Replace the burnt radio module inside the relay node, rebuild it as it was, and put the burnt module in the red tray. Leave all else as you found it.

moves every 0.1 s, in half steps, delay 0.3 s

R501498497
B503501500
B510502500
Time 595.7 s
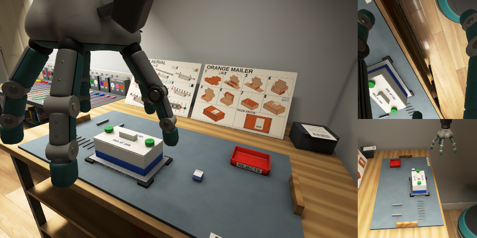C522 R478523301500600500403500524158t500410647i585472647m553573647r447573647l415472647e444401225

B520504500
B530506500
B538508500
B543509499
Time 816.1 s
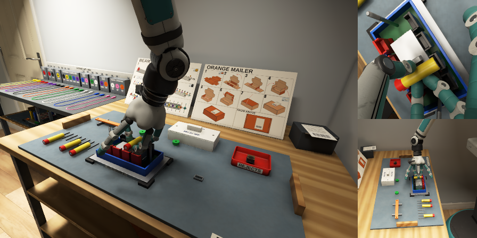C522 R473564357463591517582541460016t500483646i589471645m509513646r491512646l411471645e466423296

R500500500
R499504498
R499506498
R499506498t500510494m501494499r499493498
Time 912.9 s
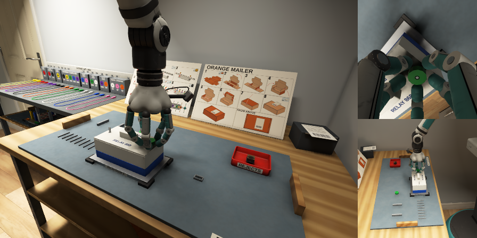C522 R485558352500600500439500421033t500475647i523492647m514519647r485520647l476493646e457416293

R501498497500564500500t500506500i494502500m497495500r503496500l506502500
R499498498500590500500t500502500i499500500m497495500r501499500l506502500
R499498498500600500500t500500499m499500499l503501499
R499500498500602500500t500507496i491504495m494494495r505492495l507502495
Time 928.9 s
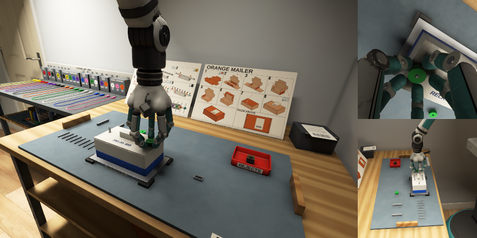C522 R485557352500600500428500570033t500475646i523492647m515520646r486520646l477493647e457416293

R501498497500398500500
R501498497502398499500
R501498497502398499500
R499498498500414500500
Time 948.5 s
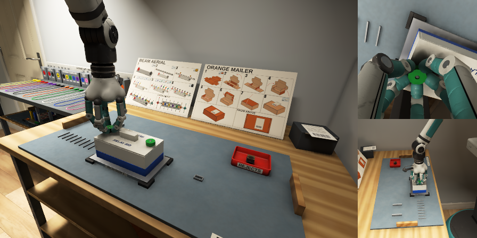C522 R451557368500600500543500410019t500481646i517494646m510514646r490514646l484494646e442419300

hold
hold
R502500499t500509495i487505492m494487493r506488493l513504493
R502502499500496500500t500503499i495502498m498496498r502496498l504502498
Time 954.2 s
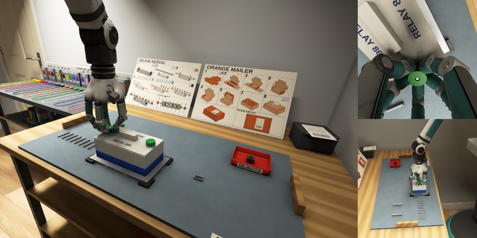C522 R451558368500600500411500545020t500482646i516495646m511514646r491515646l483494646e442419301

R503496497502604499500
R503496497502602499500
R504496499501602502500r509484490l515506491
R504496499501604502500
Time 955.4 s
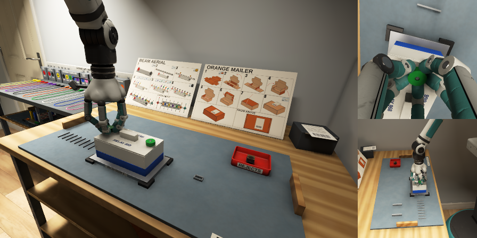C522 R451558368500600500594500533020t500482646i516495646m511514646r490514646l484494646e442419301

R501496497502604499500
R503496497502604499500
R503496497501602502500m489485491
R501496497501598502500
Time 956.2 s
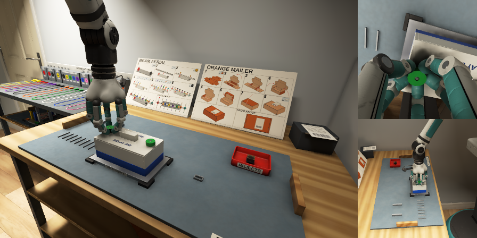C522 R451558368500600500535500406020t500482646i516495646m511514647r490515646l483494646e442419301

hold
hold
hold
hold
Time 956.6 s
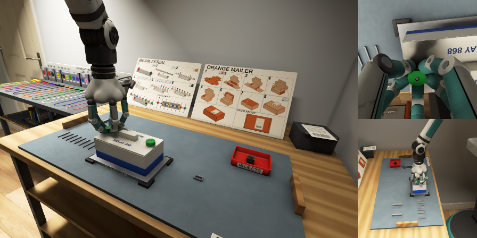C522 R451558368500600500508500400020t500482646i516495646m511514647r490515647l483494646e442419301

R503494497
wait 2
Rt500506497i491503495m494492495r505492495l508504495
R501494497500498500500t500500501i499500500m500499500r501500500l501500500
R501494497500488500500t500499500i501500500m500501500r500501500l499500500
R501496497500478500500m500501500
R501498497500460500500t500500499i500500499m500500499r500500499l500500499
R501498497500442500500t500499499i501500499m501500499r499501499l499500499
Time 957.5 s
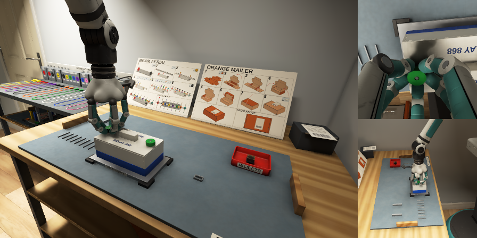C522 R451558368500600500510500400022t500480647i517494647m512515647r489515647l482493647e442419300

R501498497500422500500t500496499i504498499m503503499r497503499l496500499
R501498497500406500500t500496500m503503500r497504500
R501498497500398500500t500498500i503498500r499503500
R503498497501398502500m501502501r499502501
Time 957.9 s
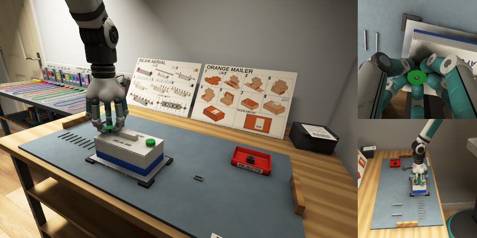C522 R452558368500600500544500410024t500479646i519494646m512516647r488517646l480492646e442419300

R503498497501398502500t500500501m500502500l499500501
R501498497500398500500t500499501i501500501r499500500
R501498497502398499500
R502498499500398500500
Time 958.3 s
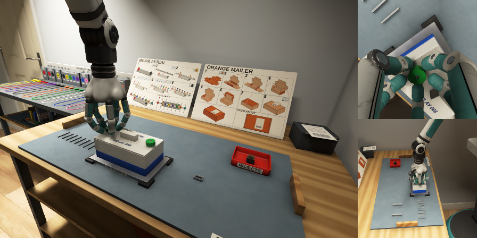C522 R452558368500600500594500466032t500476646i522492646m514519647r486520647l477492646e442419300

R501498497500398500500
R501498497500398500500
R501498497500398500500
R501498497500398500500
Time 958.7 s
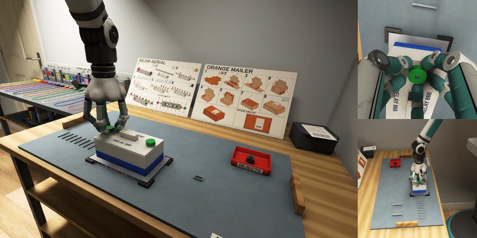C522 R452557368500600500591500541033t500476647i523492647m514520647r486520647l476492647e442419300

R501498497500398500500
R501498497500398500500
R502498499500398500500
R501498497500398500500
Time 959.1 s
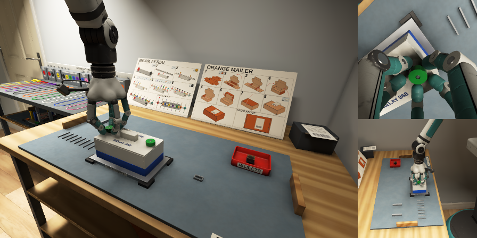C522 R452558368500600500536500593033t500476647i523492647m514520647r486520647l476492647e442419300

R501498497500398500500
R501498497500398500500
R501498497500398500500
R501498497500398500500
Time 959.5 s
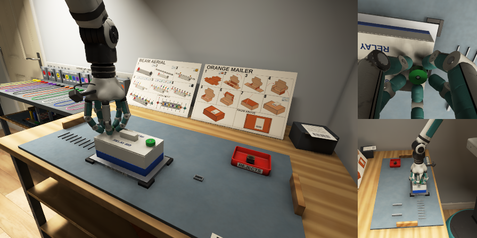C522 R452558368500600500460500592033t500476647i523492647m514520647r486520647l477492647e442419300

R501498497500398500500
R501498497500398500500
R501498497500398500500
R501498497502398499500
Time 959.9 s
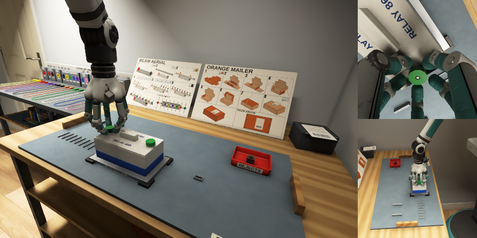C522 R452557368500600500407500538033t500476647i523492647m514520647r486520647l477492647e442419300

R501498497502398499500
R503498497500398500500
R503498497500398500500
R502498499500414500500
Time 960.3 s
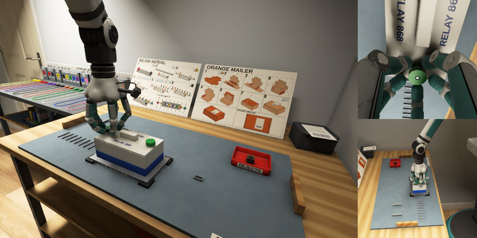C522 R451558368500600500408500462033t500476647i523492647m514520647r486520647l477492647e442419300

R501498497500436500500
R501500497500462500500
R501498497500486500500
hold
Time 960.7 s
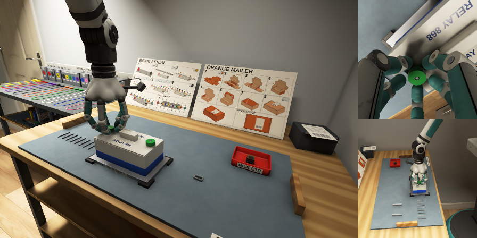C522 R452557368500600500453500412033t500476647i523492647m514520647r486520647l477492647e442419300

R501498497
hold
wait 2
R501500497
hold
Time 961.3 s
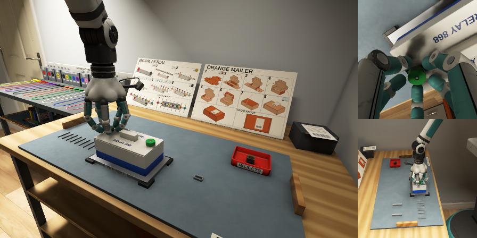C522 R452558368500600500463500407033t500476647i523492647m514520647r486520647l477492647e442419300

hold
R501498497501502502500t500501500m500499500l501500500
R501498497501508502500t500505500i496502500m498497500r502497500l504501500
R503498497500520500500i495502500m497496500r503496500l505502500
R502498499500536500500t500505500i495502500m497496500r503496500l505502500
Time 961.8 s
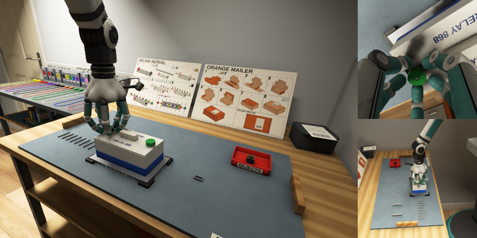C522 R452558368500600500463500407033t500476647i523492647m514520647r486520647l477492647e442419301

R502498499500564500500t500505500i495502500m497496500r503496500l506502500
R501498497500590500500t500505500i495502500m497496500r503496500l500500499
R501498497500600500500t500500499i494502499m499500499r500499499
R501500497500602500500t500504498i495501497m496495497r503495497l507502497
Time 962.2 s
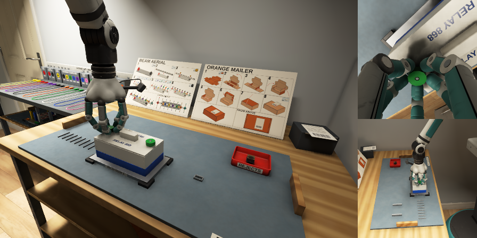C522 R452558368500600500444500417024t500481647i518494647m512516647r488516647l481494647e442419301

R501500497500602500500t500510495i489503493m492490493r507489493l514504494
R501498497500604500500t500514492i483506489m488485489r511484489l519506490
R501498497500604500500i482506489m487484489r511483489l519506490
R501498497500602500500t500513493m487485489
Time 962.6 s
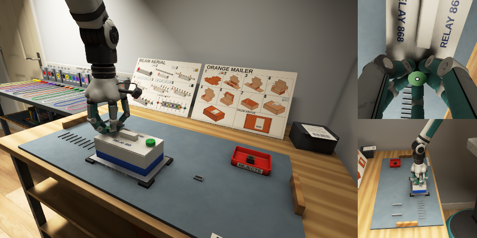C522 R452558368500600500402500478022t500482647i516495647m512515647r489516647l482495646e442419301

R502496499500602500500
R502496499500604500500l517507489
R502498499500604500500
R502496499503602501500
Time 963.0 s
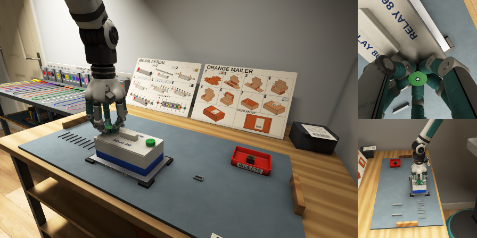C522 R452558368500600500415500553020t500484646i516495647m512514646r490515646l484494647e442419301

R502496499503602501500
R502496499500604500500
R504496500500604500500
R504496500500602500500
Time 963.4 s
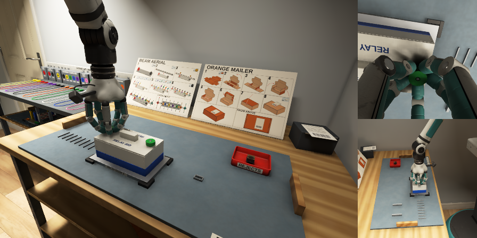C522 R451558368500600500477500597020t500483646i516495647m512514646r490515646l484494646e442419300

R504496499501602502500m486487490r510485490l517508490
R504496499502604499500
R504496499502604499500
R504496499500602500500
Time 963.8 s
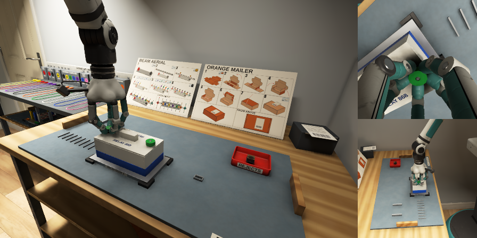C522 R451558368500600500552500585020t500483647i516495647m512514646r490515646l484494646e442419301

R506496498500602500500
R506496498500604500500
R506496498500604500500
R506496498500602500500
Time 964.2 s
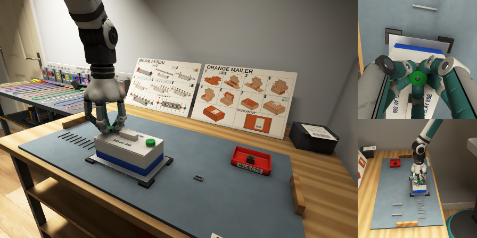C522 R451558368500600500597500523020t500483647i516495647m512514646r490515646l484494646e442419301

R505496496502602499500m486487490l518509489
R505496496502604499500
R505496496500604500500
R505496496500598500500
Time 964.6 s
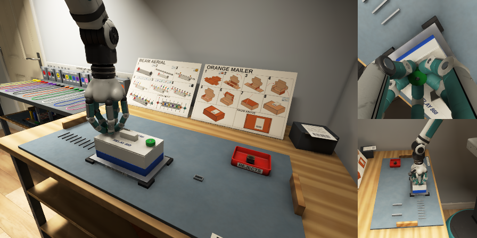C522 R451558368500600500586500448020t500483647i516495647m512514646r490515646l484494647e442419301

R505496496500580500500
R502496495500558500500
R502496495500532500500
hold
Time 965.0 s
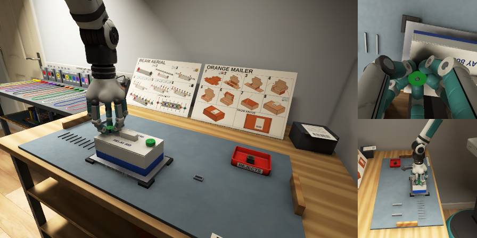C522 R451558368500600500528500404020t500483647i516495646m512514647r489515647l483494647e442419301

Rt501513493i482505489m486487490r511485490l518510488
hold
Rt501510495i486504492m489490493r508489493l514508491
Rt500503499i495501498m496497498r503496498l505502498
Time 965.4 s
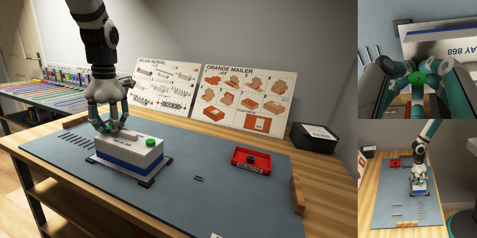C522 R451558368500600501507501400020t500483647i516495646m512514647r489515647l483494647e442419301

R502496495500496500500t500499500i501500500m500500499r500500499l500499500
R502496495500488500500m500500499r500500499
R503498497500476500500t500500499m500500499r500501499l499500499
R503498497500458500500t500500499i500500499m501501500r500501500l499501499
R501498497499442498500t500498499i502499499m502503500r498503500l497501499
R501498497499422498500t500494499i507497499m503505500r496505500l495501499
R501498497500406500500t500494500i507497500m502504500r497504500l495500499
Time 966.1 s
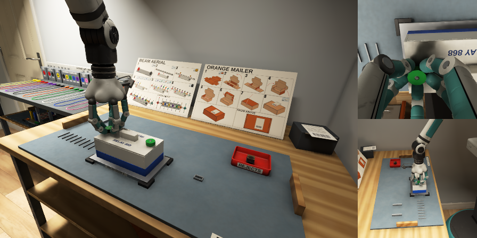C522 R452558368500600501516501401023t500481647i518495647m512515646r488516646l482492647e442419300

R501498497501398502500t500497500i504498500r499501500l497500500
R501498497500398500500m500501500
R501498497500398500500i499500500l501500500
R501498497500398500500l501500500
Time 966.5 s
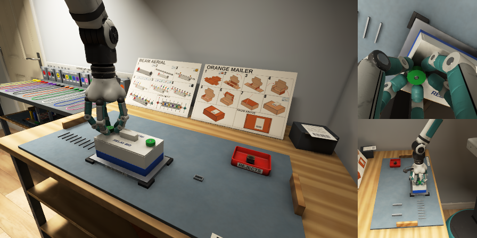C522 R452558368500600500567500426033t500476646i523493646m515519646r485520646l477493646e442419301

R503498497500398500500
R501498497500398500500
R501500497500398500500
R502500499501398502500
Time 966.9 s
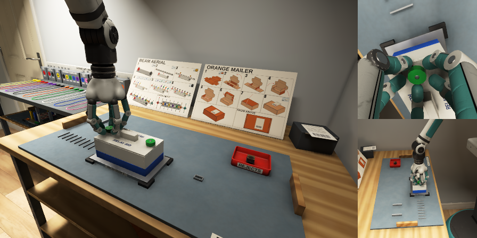C522 R452558368500600500600500494033t500475646i523492646m515520646r486520646l476493646e442419301

R501498497501398502500
R501498497500398500500
R501498497500398500500
R501498497500398500500
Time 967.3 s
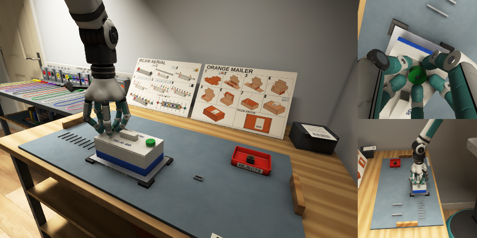C522 R452558368500600500575500566033t500475646i523492646m515520646r486519646l477493646e442419301

R504498499502398499500
R504498499502398499500l498500501
R501498497500398500500
R499498498500398500500
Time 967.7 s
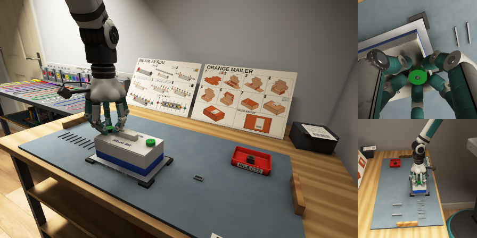C522 R451558368500600500508500600033t500475646i523492646m515520646r486519646l478492646e442419301

R501498497500398500500l501500500
R501498497500398500500l501500500
R501498497500398500500
R501498497500398500500
